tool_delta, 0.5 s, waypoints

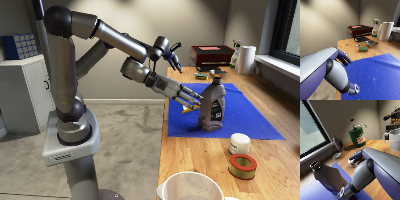R 146 286 731, 73 56 38, 46 1 -89, 106, tips 17 -10 136, 28 113 138, 5 114 138, -17 114 134. L 182 303 1256, 49 87 6, -2 8 -100, 75, tips 16 -6 137, 27 -97 138, 6 -97 138, -16 -97 134. Camera 470, -1 38 92, 100 3 0

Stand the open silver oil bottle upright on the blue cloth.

done
